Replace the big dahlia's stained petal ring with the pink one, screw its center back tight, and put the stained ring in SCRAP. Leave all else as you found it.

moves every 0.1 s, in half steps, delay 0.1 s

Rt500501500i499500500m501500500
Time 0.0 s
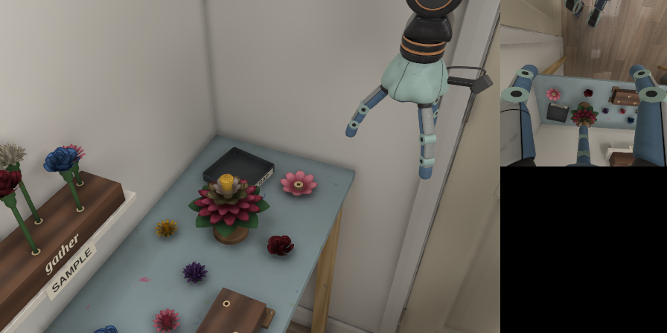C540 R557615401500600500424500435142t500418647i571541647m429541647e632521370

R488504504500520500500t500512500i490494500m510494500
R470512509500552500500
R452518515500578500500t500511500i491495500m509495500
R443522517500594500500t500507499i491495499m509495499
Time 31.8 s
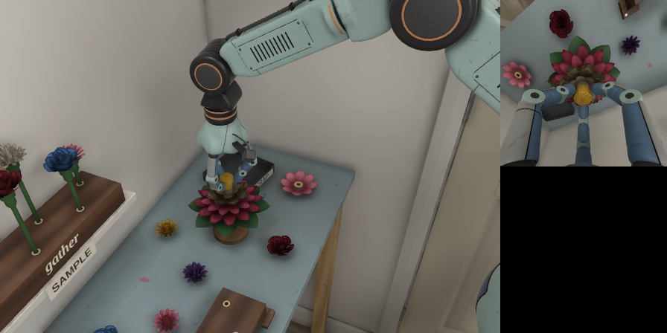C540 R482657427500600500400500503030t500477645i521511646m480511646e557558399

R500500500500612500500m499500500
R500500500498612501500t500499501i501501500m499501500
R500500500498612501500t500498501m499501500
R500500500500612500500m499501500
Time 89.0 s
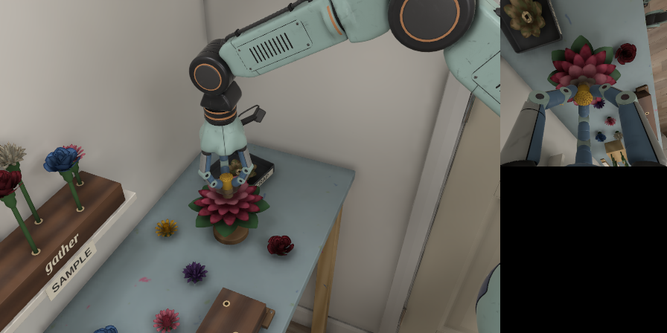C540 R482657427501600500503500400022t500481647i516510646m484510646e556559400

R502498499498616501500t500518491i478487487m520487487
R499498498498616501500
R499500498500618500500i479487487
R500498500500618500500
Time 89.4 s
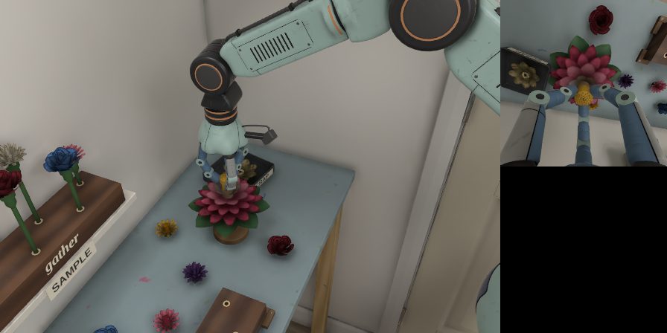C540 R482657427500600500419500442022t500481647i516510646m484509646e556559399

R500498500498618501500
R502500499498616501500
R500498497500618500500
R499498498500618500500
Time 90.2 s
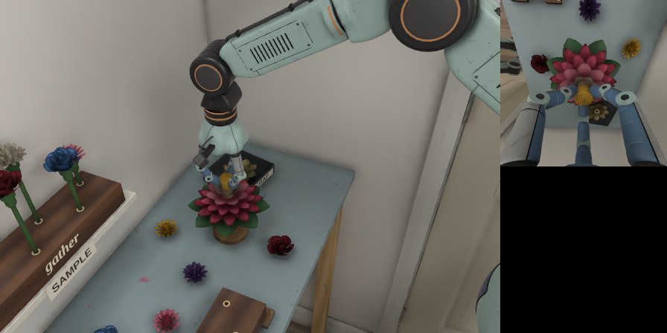C540 R482657427500600500449500586022t500481646i516510646m483510646e556559399

R500498500500618500500
R499500498500616500500
R499500498500618500500
R499498498500620500500
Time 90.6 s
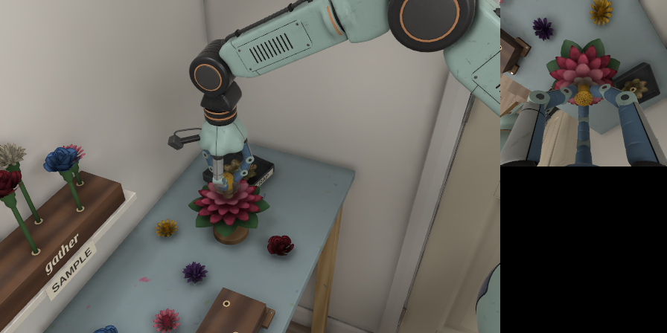C540 R482657427500600500532500595022t500481646i516510646m483510646e556559400

R499498498500618500500
R500500497501614502500
R502500499501608502500
R500498500500570500500
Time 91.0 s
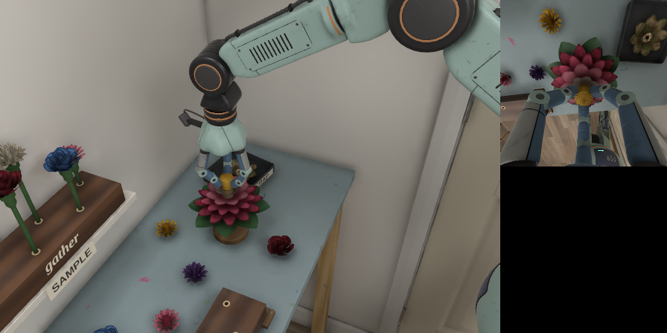C540 R482657427500600500593500536022t500481646i516510646m484510646e556559400

R499498498500526500500
Rt500515494i482488490m518489490
Rt500513494i484489491m516490491
Rt500511495i487491493m513492493
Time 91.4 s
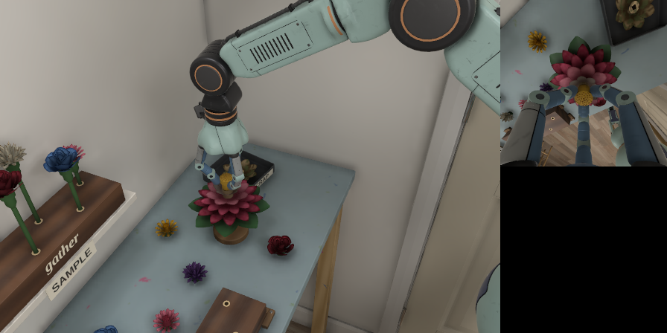C540 R482657427500600500600500505022t500481647i517510647m484510646e556559399

Rt500504498i495497498m504497498
R500500500500496500500t500499500i501500500m499500500
R500500500500488500500t500497500i502501500m497501500
R500500500500472500500t500495500i504502500m496502500
R500500500500436500500
R500500500500400500500
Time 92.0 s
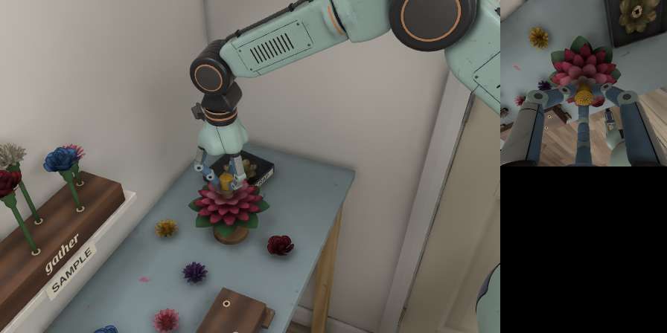C540 R482657427500600500599500515028t500478647i519512647m481511646e556559399

R500500500499384498500
R500500500499382498500m499501500
R500500500500380500500i501500500
R500500500500380500500
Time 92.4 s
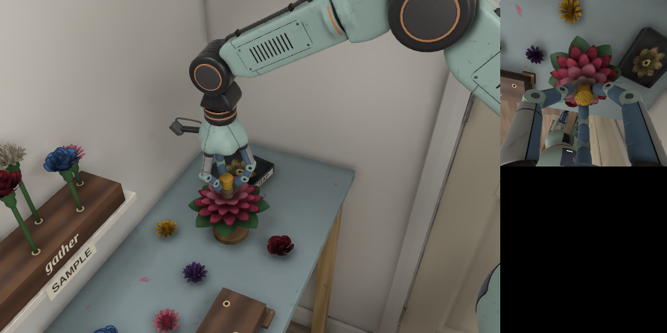C540 R482657427500600500558500582033t500475647i521513647m479512646e556559400

R500500500500382500500
R500500500500382500500
R500500500500380500500
R500500500502380499500
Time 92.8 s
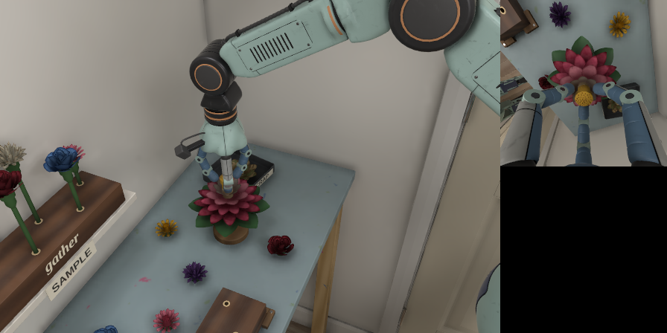C540 R482657427500600500473500596034t500475647i522513647m478513646e556559400

R500500500502382499500t500499500
R500500500500382500500
R500500500500380500500
R500500500500380500500
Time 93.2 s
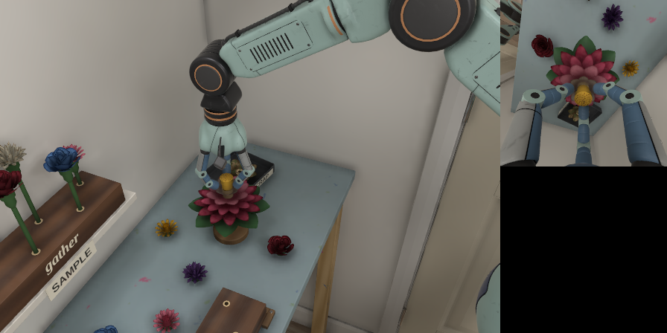C540 R482657427500600500408500540035t500475647i522513647m478513646e556559399

R500500500502380499500
R500500500502380499500
R500500500500380500500
R500500500500380500500
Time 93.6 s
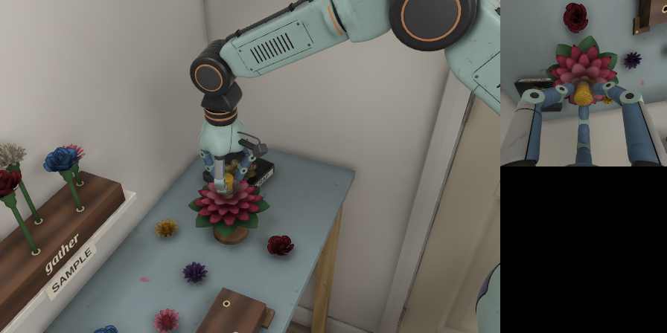C540 R482657427500600500411500454035t500474647i522513647m478513646e557558399

R500500500502382499500
R500500500502382499500
R500500500502380499500
R500500500500382500500
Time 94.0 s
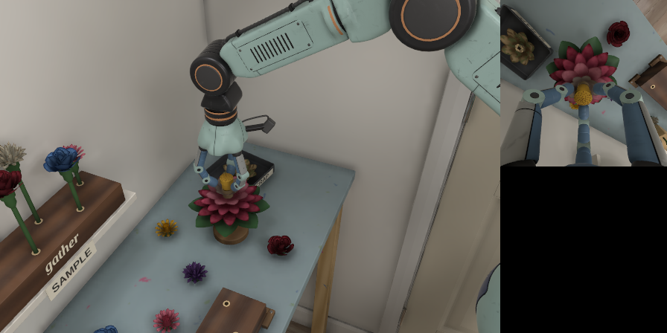C540 R482657427500600500481500402035t500474647i522513647m478513646e557559399

R500500500500384500500
R500500500500390500500
R500500500502430499500
hold
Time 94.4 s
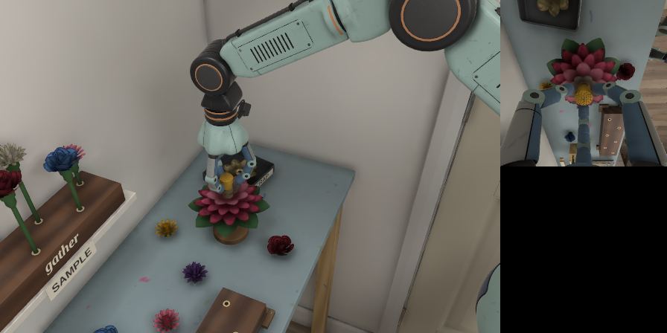C540 R482657427500600500562500421035t500474647i522513647m478513646e557559400

hold
hold
Rt500505500i495497500m504498501
Rm504498501
Rt500505500i495497500m504497500
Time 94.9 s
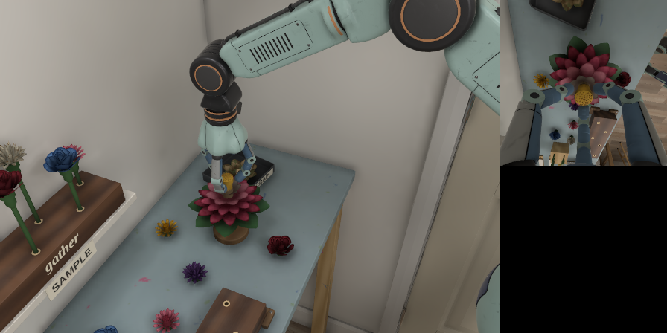C540 R482657427500600500570500429034t500475647i521512647m479513647e556559399

R500500500498504501500t500506500i494497500m505496500
R500500500498522501500t500501499i499499499m506496499
R500500500500546500500t500502499i497498498m502499499
R500500500500578500500t500508496i489494494m509495495
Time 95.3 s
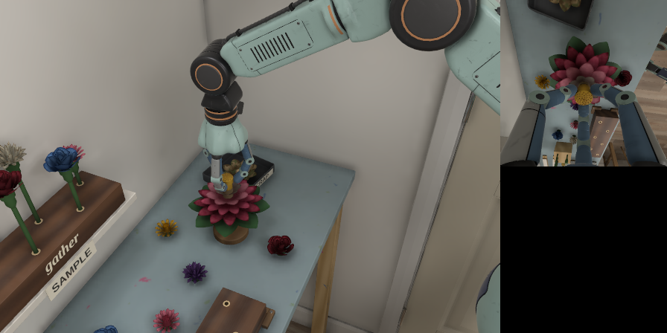C540 R482657427500600500565500424025t500480647i518510648m483510648e557558400

R500500500500604500500t500514494i482491491m515491491
R501500502500612500500t500516493i480489489m517489489
R500498500498616501500t500517492i479488488m519488488
R500498500498618501500t500518492i478487487m521487487
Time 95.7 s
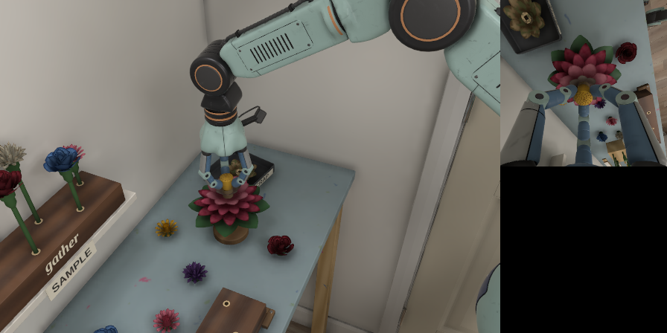C540 R482657427500600500490500400022t500481646i516510647m484510646e557559400

R500498500500616500500
R502498499500616500500
R502498499498618501500
R502498499498616501500
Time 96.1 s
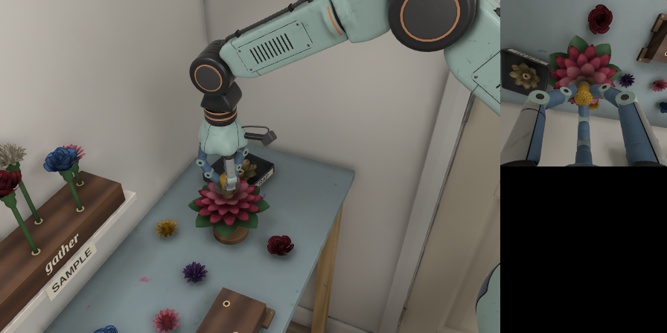C540 R482657427500600500424500435022t500481647i516510647m484510646e556559399

R502498499498618501500
R500498500500616500500
R500498500500618500500
R500498497498616501500
